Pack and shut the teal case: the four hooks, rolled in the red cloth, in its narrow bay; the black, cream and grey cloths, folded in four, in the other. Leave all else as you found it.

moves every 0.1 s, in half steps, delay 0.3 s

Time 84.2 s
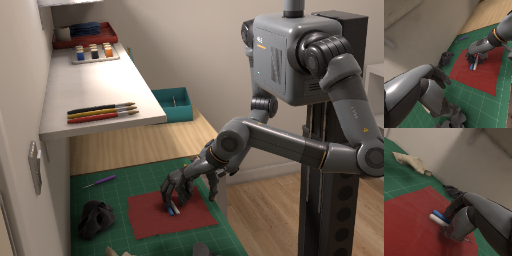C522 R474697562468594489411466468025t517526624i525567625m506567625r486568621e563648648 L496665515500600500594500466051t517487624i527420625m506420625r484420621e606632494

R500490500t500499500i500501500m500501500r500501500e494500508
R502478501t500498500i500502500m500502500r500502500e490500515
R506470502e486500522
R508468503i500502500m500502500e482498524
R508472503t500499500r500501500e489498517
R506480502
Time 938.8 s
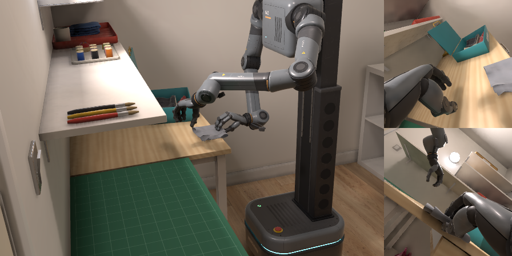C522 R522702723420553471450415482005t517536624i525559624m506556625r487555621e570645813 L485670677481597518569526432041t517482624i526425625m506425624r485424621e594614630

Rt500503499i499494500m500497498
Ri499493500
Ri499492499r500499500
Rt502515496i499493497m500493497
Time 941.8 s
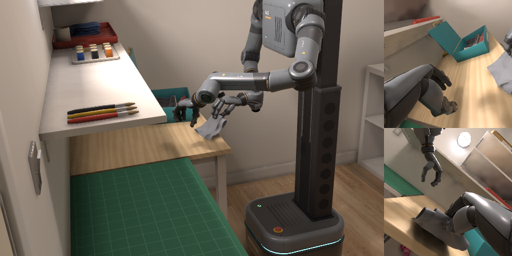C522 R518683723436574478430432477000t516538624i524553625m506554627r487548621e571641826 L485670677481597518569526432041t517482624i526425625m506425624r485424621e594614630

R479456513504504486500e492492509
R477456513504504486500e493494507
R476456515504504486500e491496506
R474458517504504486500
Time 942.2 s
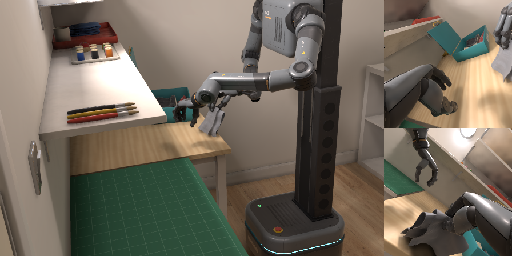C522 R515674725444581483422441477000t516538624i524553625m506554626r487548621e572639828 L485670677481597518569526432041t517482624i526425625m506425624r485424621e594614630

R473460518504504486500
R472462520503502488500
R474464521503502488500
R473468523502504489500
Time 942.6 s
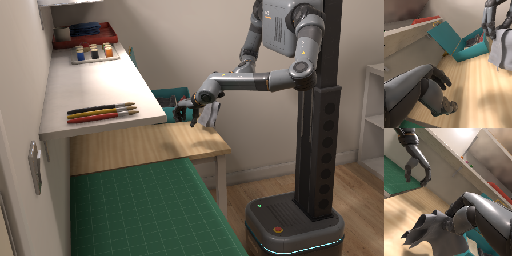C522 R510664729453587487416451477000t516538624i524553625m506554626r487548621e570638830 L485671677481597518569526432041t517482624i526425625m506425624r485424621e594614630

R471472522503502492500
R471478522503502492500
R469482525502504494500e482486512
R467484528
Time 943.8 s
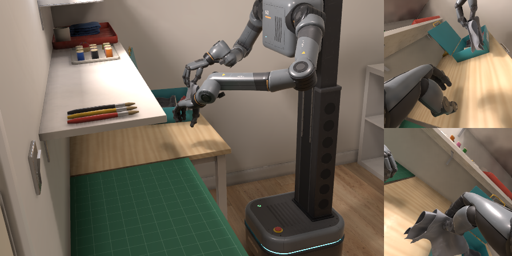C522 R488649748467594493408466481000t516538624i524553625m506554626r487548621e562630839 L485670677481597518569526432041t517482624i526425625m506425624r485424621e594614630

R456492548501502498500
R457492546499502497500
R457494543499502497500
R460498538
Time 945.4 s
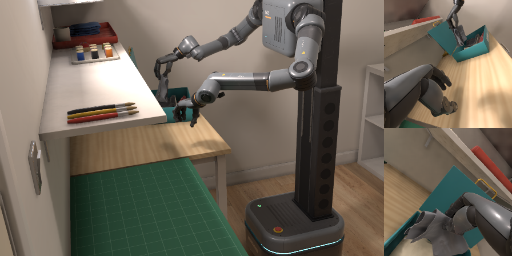C522 R451648782467594495407466486000t516538624i524553625m506554627r487548621e557616849 L485670677481597518569526432041t517482624i526425625m506425624r485424621e594614630

R491502506
hold
hold
hold
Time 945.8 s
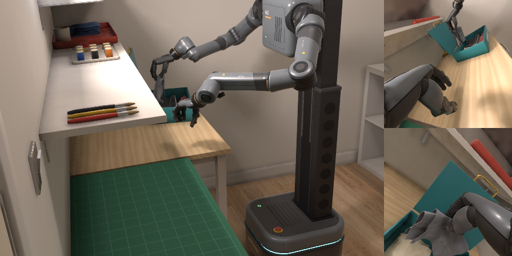C522 R446650786467594495407466486000t516538624i524553625m506554627r487548621e556616849 L485670677481597518569526432041t517482624i526425625m506425624r485424621e594614630

hold
hold
R503500499
hold
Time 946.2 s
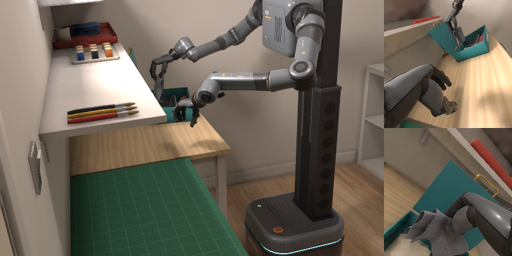C522 R446650786466594495407466486000t516538624i524553625m506554627r487548621e555616849 L485670677481597518569526432041t517482624i526425625m506425624r485424621e594614630

hold
hold
hold
hold
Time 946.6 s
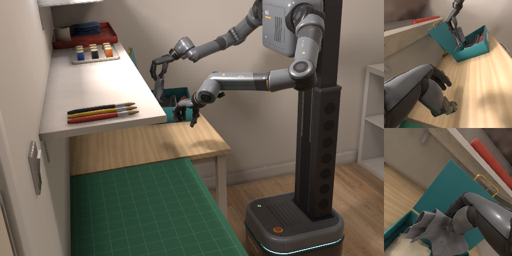C522 R446650786466594495407466486000t516538624i524553625m506554627r487548621e556616849 L485670677481597518569526432041t517482624i526425625m506425624r485424621e594614630

R496506499499500504500
R491512499499498509500
R488518497498498511500
R485522497497498512500
R485526497498498511500
R485524497499498512500
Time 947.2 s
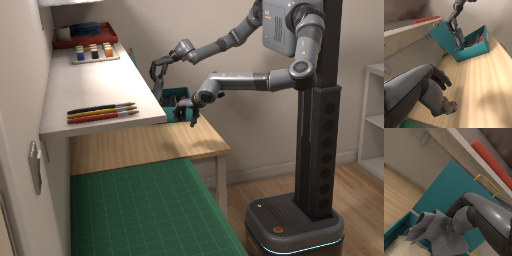C522 R444651786462593494409462486000t516538624i524553625m506554627r487548621e556617848 L485670677481597518569526432041t517482624i526425625m506425624r485424621e594614630

R485524497499500509500
R487524498498500506500
R487524498498500506500
R487526498498500506500
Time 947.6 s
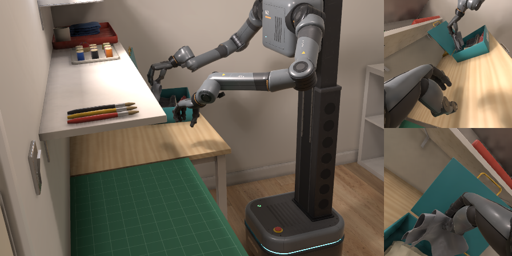C522 R441657785455589493412455485000t516538624i524553625m506554627r487548621e558623844 L485670677481597518569526432041t517482624i526425625m506425624r485424621e594614630

R489526498499500504500
R489524498499500504500e499514483
R493520500499500504500
R497518501499500504500
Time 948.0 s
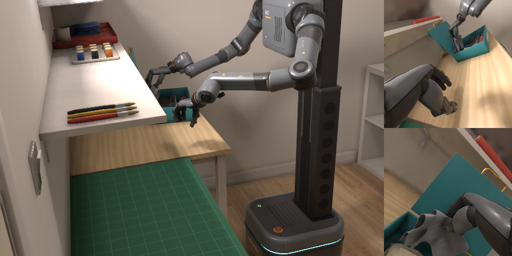C522 R437662785452587492414451486000t516538624i524553625m506554627r487548621e559628839 L485670677481597518569526432041t517482624i526425625m506425624r485424621e594614630

R502514501
R504510501501500498500
R509508501
R514508500
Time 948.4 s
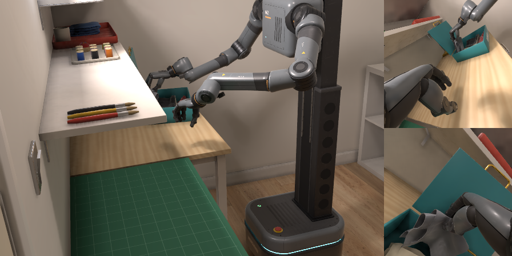C522 R436667784449586492415448486000t516538624i524553625m506554627r487548621e560631835 L485670677481597518569526432041t517482624i526425625m506425624r485424621e594614630

R521508502499500497500
R522506503
R522506503
R522508503
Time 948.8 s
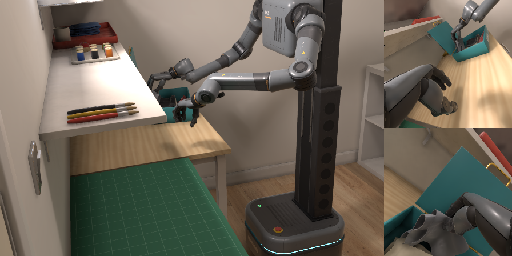C522 R439669785450586492415450486000t516538624i524553625m506554627r487548621e561632835 L485670677481597518569526432041t517482624i526425625m506425624r485424621e594614630

R521508502501500498500
R521508502501500496500
R519510501501500496500
R518512502501500496500
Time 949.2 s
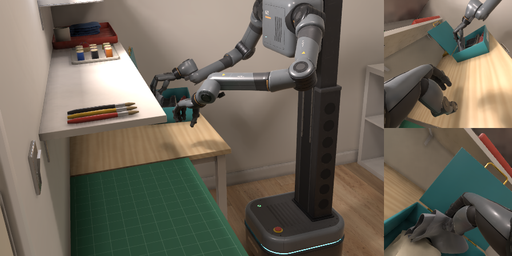C522 R443671785451587492414450486000t516538624i524553625m506554627r487548621e565633836 L485670677481597518569526432041t517482624i526425625m506425624r485424621e594614630

R518512502502500494500
R519512503500500493500
R521512502501500491500
R518512502501500491500
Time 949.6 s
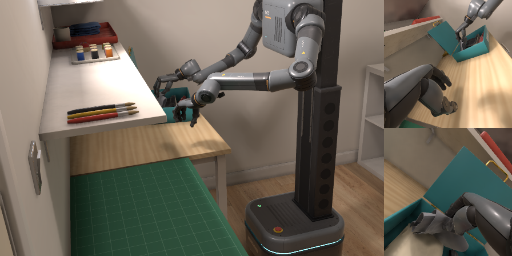C522 R448673786454588492413453486000t516538624i524553625m506554627r487548621e568632838 L485670677481597518569526432041t517482624i526425625m506425624r485424621e594614630

R515512503502500489500
R514514500502500489500
R512514501501500491500
R509514501501500491500e491488511
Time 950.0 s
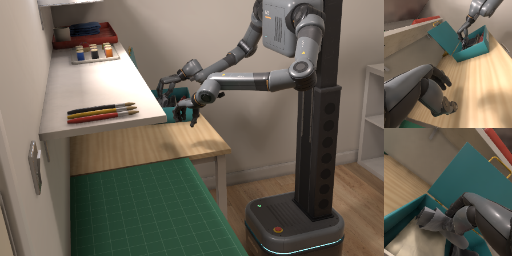C522 R452676786460591493410459485000t516538624i524553625m506554627r487548621e569631841 L485670677481597518569526432041t517482624i526425625m506425624r485424621e594614630

R506514502502500489500
R503514502502500489500
R504518501502500489500
R503518502502502489500
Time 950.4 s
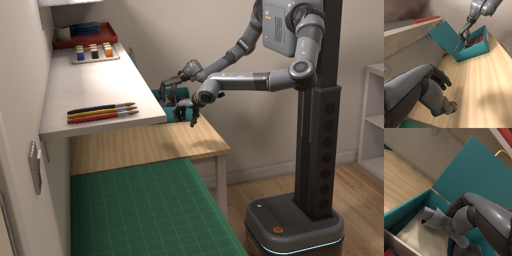C522 R454679786467594494407466485000t516538624i524553625m506554627r487548621e567629843 L485670677481597518569526432041t517482624i526425625m506425624r485424621e594614630

R503518499502500489500
R503518499502500489500
R502520501502500489500
R502520501501500491500
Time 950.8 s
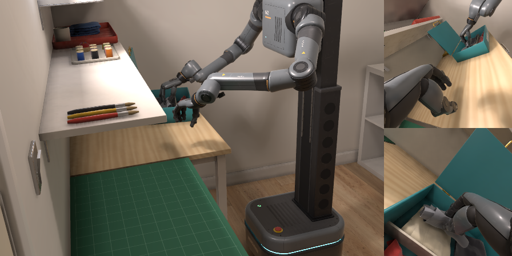C522 R455683787474597496405474484000t516538624i524553625m506554627r487548621e564627843 L485670677481597518569526432041t517482624i526425625m506425624r485424621e594614630

R502516501501500491500
R501514498501500491500
R500512500500500493500
R502510501501500496500
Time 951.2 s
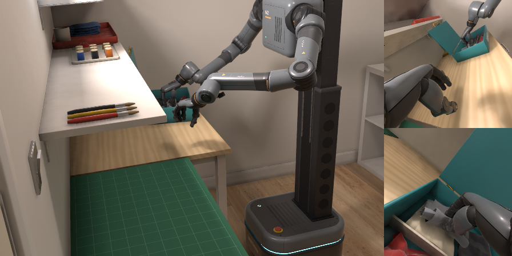C522 R456688787481598497403481484000t516538624i524553625m506554627r487548621e561626843 L485670677481597518569526432041t517482624i526425625m506425624r485424621e594614630

R500504500
hold
hold
hold
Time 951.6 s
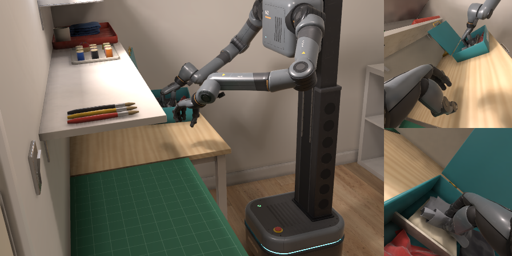C522 R456690787486599498402486484000t516538624i524553625m506554627r487548621e559626842 L485670677481597518569526432041t517482624i526425625m506425624r485424621e594614630

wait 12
R500502500498500506500
R503506499497500512500
R504508501498500513500
R502506501499500512500
R502504501t503522491i499489495m500491495r500503500
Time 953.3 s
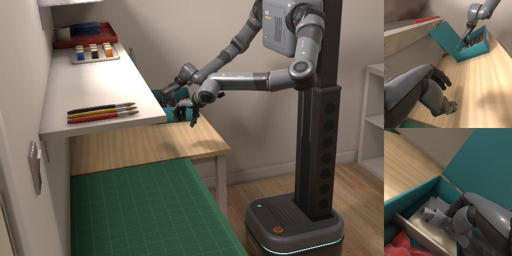C522 R456690787484599497403484484000t516538624i524553625m506554627r487548621e560626842 L485670677481597518569526432041t517482624i526425625m506425624r485424621e594614630

Rt502508497i500498498m500499497r499507500
Rt501498499i500504500m500504498r499510500
R501500498t501496500i500505500
Rm500503499r500505500
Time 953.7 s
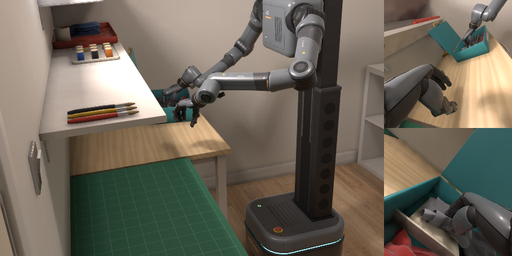C522 R456692787476597496404476484000t516538624i524553625m506554626r487548621e564630840 L485670677481597518569526432041t517482624i526425625m506425624r485424621e594614630

hold
R500500500
Rt500498500i500502500m500502501r500503500
Rt500497500i500503500m500503501r500504500
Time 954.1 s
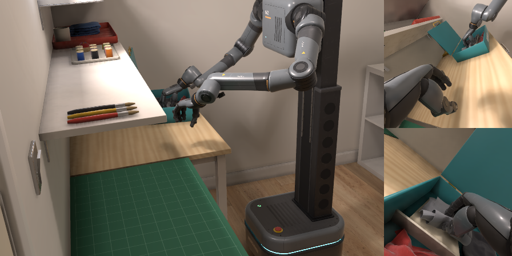C522 R456692787476597496404476484006t517535624i525558625m506558624r486558621e565630840 L485670677481597518569526432041t517482624i526425625m506425624r485424621e594614630

hold
hold
Rt500498500i500501500m500501500r500501500
Rt500496500i500503500m500504500r500503500
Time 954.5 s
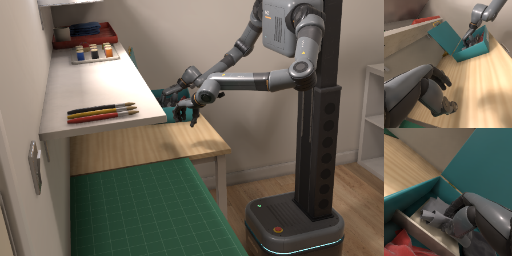C522 R456692787476597496404476484012t517533624i525561625m506561625r486561621e564630840 L485670677481597518569526432041t517482624i526425625m506425624r485424621e594614630

hold
hold
Ri500501500
hold
Rt500499500i500502500m500501500r500502500
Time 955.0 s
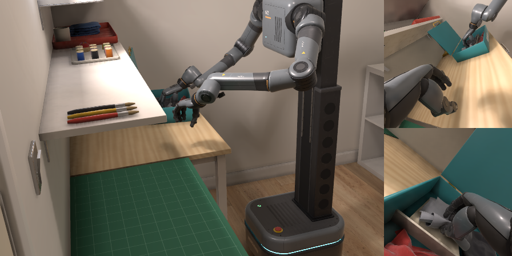C522 R456692787476597496404476484020t516528624i525565625m506565625r486565621e564630840 L485670677481597518569526432041t517482624i526425625m506425624r485424621e594614630

R503498499t500497500i500504500m500503500r500504500
hold
hold
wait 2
Rt500498500i500501500m500501500r500501500
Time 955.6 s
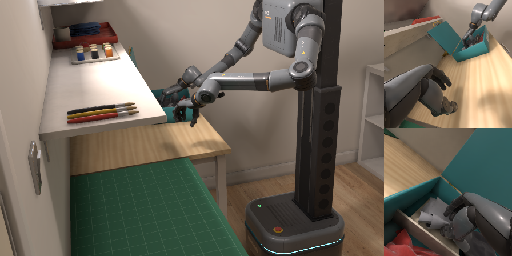C522 R456691787476597496404476484027t516525624i525569625m506568625r485569621e565630840 L485670677481597518569526432041t517482624i526425625m506425624r485424621e594614630

Rt500496500i500503500m500504500r500503500
hold
R502500501
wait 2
R500498500e498496503
R500496500e498494506
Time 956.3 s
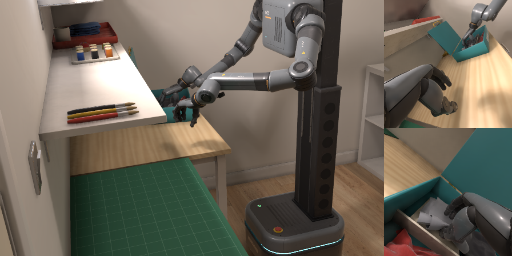C522 R457692787476597496404476484034t516522624i526572625m506572625r485572621e565630840 L485670677481597518569526432041t517482624i526425625m506425624r485424621e594614630

R503492499i500501500r500501500e501496506
R503486499e502494508
R503480502e501490510
R504476501e499490512
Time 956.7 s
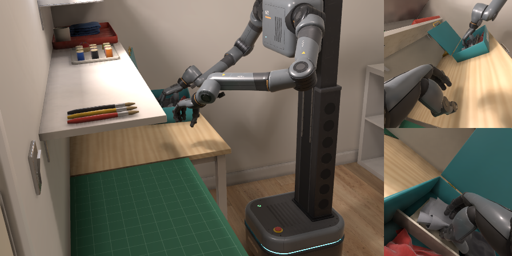C522 R457691787476597496404476484034t516521624i526572625m506572625r485572621e564629841 L485670677481597518569526432041t517482624i526425625m506425624r485424621e594614630

R504476501t501499500e501488513
R503474499e499488512
R503472499e499488512
R503470502499500502500e503488514
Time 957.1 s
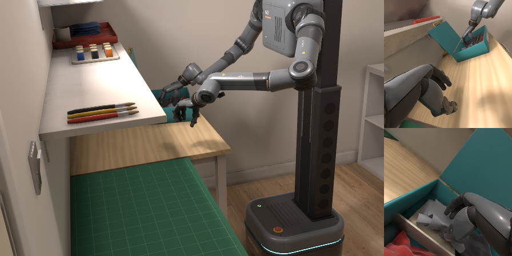C522 R457687787476597496404476484035t516521624i526573625m506572625r485573621e565627843 L485670677481597518569526432041t517482624i526425625m506425624r485424621e594614630

R505466503498500503500e506486516
R506460506499502504500e509486516
R506458509500502507500e513488516
R507456507499500509500
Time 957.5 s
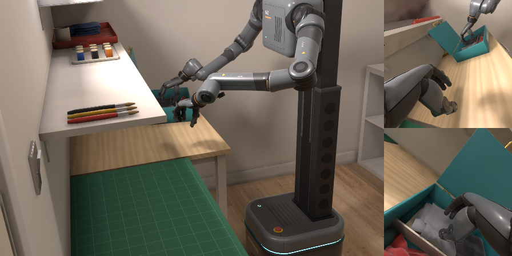C522 R458681787476597496404475484036t517520624i526573625m506572625r485573621e565625846 L485671677481597518569526432041t517482624i526425625m506425624r485424621e594614630

R508454510498500511500
R507452512499502512500
R508454510499502512500
R506458509498500511500
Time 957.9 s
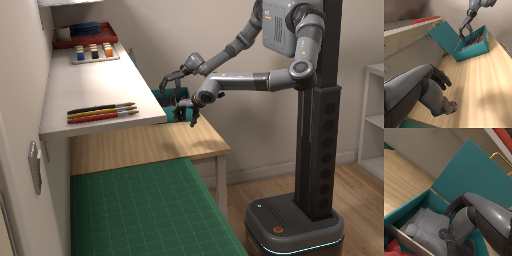C522 R460672788471596495406471485036t517520624i526573625m506572625r485573621e568622850 L485671677481597518569526432041t517482624i526425625m506425624r485424621e594614630

R504462508498500511500
R504468508499500509500
R504476508498500506500
R502486504
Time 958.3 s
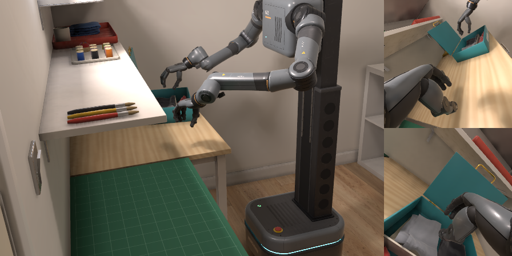C522 R461661791463593494408462486036t517520624i526573625m506572625r485573621e573620853 L485670677481597518569526432041t517482624i526425625m506425624r485424621e594614630

hold
hold
hold
hold
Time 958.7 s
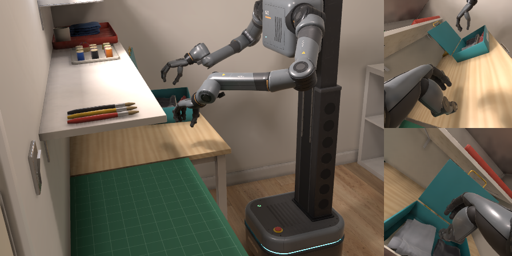C522 R462656792458591493410458487036t517520624i526573625m506572625r485573621e575619854 L485670677481597518569526432041t517482624i526425625m506425624r485424621e594614630

R490488501501502503500
R482476502501502506500t500501500
R474466502500500507500e483492503
R466458504498500511500e479490503
R459450504497500512500
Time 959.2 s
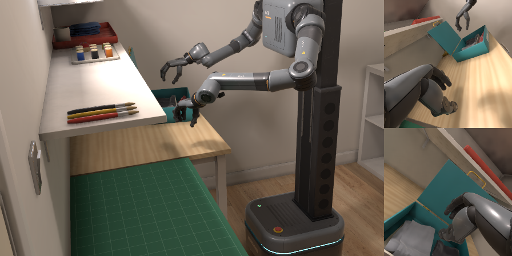C522 R460654792457590494411456487036t517520624i526573625m506572625r485573621e575619854 L485670677481597518569526432041t517482624i526425625m506425624r485424621e594614630

R456444504498502513500
R453438505498502513500
R451434505498500513500i500499500r500499500
R447432503499500516500
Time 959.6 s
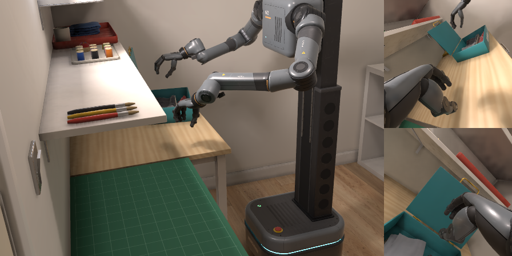C522 R452644793450586493415449488035t517521624i526573625m506572625r485573621e571618854 L485670677481597518569526432041t517482624i526425625m506425624r485424621e594614630

R447434503499502516500
R449434504499502516500e465494488
R450434507499502516500t500501500m500499500e465492488
R451438505497502515500e466494487
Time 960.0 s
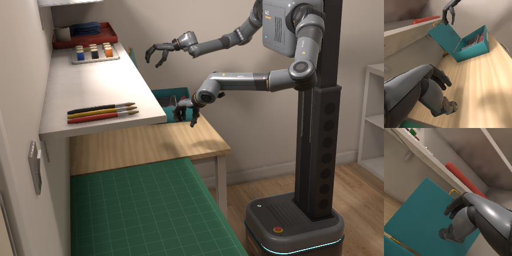C522 R441630794441580492421440489035t517521624i526572625m506572625r485572621e564617852 L485670677481597518569526432041t517482624i526425625m506425624r485424621e594614630

R455442503498500513500
R462448503499500512500
R466454504498502511500i500499500r500499500
R472464503499502509500
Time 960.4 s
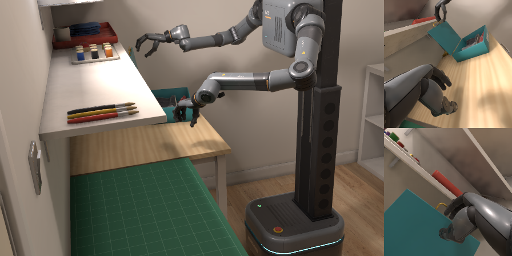C522 R430615795432573492427432492033t517522624i526572625m506572625r485572621e555615849 L485670677481597518569526432041t517482624i526425625m506425624r485424621e594614630

R480472501500500507500
R490484501499500504500
hold
hold
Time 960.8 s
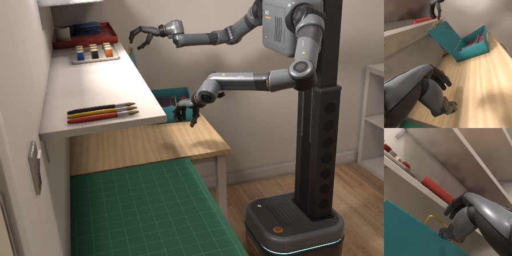C522 R422606796427568492432427492033t517522624i526571625m506572625r485571621e549614846 L485670677481597518569526432041t517482624i526425625m506425624r485424621e594614630

R496506499t500502500i500499500m500498500r500499500
R488510499t500501500r500498500
R482516498t500505499i500497499m500498499
R481518497t499503500i500498500m500498500r500498500
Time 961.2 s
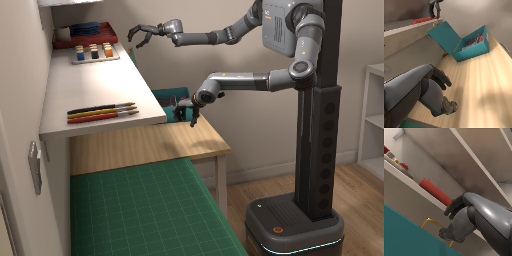C522 R422604796426567492433426493033t517522624i526571625m506572625r485571621e548614846 L485670677481597518569526432041t517482624i526425625m506425624r485424621e594614630

R481520497t500504499m500498499
R481518499t500501500m500498500r500498500
R484514499t500503500i500498500
R488512497t500506499i500496499m500498500
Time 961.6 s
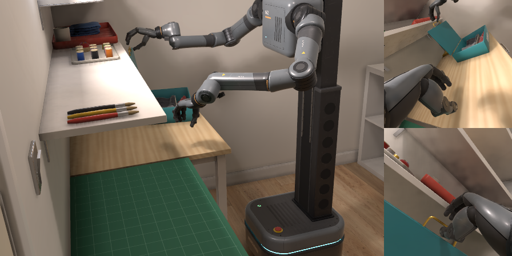C522 R418608795426567492433426493026t517526624i525568625m506569625r485569621e547616843 L485670677481597518569526432041t517482624i526425625m506425624r485424621e594614630

R494506498t500499500i500499500m500499500
hold
Rm500501500
hold
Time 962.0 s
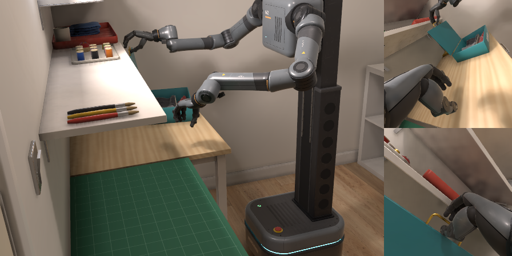C522 R414611795426567492433426493020t517530623i525566624m506567625r486567621e545618839 L485670677481597518569526432041t517482624i526425625m506425624r485424621e594614630

Rt500502500i500497500m500497500r500497500
Rt500504500i500495500m500495500r500495500
Rt500504500i500495500m500495500r500495500
R500500500t500504500i499495500m500495500r500495500
Rt500503500i499495500m500495500r500495500
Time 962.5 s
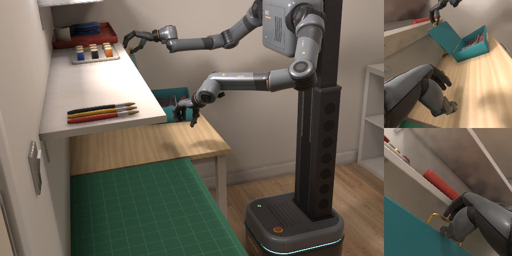C522 R414611795426567492433426493023t517527623i525566625m506567625r486567621e544618839 L485670677481597518569526432041t517482624i526425625m506425624r485424621e594614630

Rt500503500i499494500m500495500r500495500
Rt500504500i499494500m500495500r500495500
Ri499494500m500495500r500495500
Rt500504501i500495500m500495500r500495500
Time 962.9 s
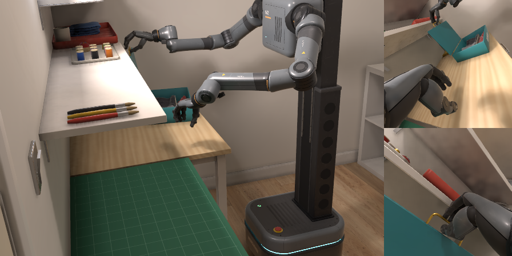C522 R414611795426567492433426493012t517532623i525560625m506560625r486560621e544618839 L485670677481597518569526432041t517482624i526425625m506425624r485424621e594614630

Rt500504500m500496500r500499500
Rt500505500i500498499
Rt500504498i500496498m500499499r500498499
Rt501509496i499493497m500498498
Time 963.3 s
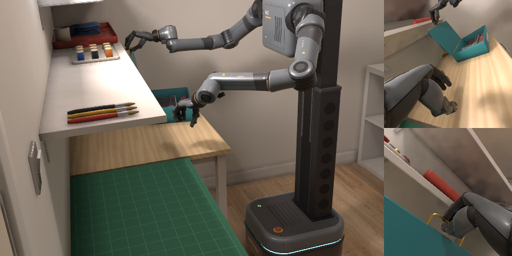C522 R414611795426567492433426493002t517535624i524553625m506554625r487555621e544618839 L485670677481597518569526432041t517482624i526425625m506425624r485424621e594614630

Rt501514495i499490497m500496498
Rt502515495r500498499
Ri499491496r500498499
Rt502515495i499490496
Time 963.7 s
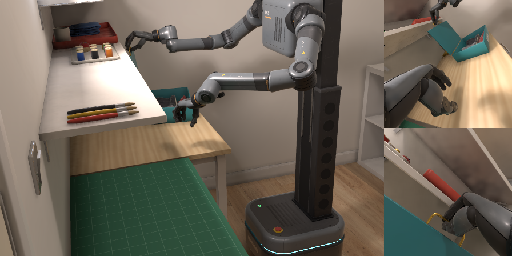C522 R414612795426567492433426493000t517538623i524551624m506552624r487554621e544618839 L485671677481597518569526432041t517482624i526425625m506425624r485424621e594614630

R502496501
R502494501
hold
R502494501
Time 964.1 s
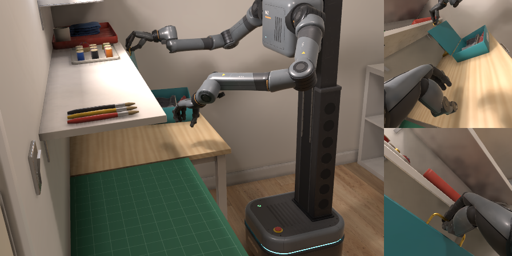C522 R414612795426567492433426493000t517539623i524550625m506550624r487553621e544618839 L485671677481597518569526432041t517482624i526425625m506425624r485424621e594614630

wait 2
R513494502
R525494502
R531494504499500497500
R535494505501500496500
R538496504e522486529
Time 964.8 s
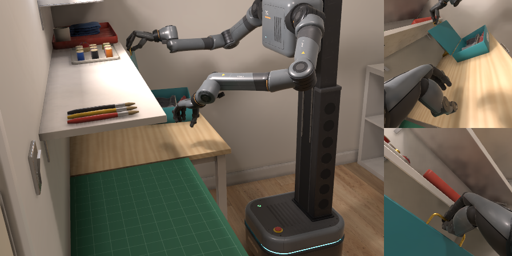C522 R415611795426567492433426493000t517538623i524550625m506550624r487553621e545618840 L485671677481597518569526432041t517482624i526425625m506425624r485424621e594614630

R538498504501500496500e524488528
R540498505e527490525
R544500506501500496500
R547502505501500496500
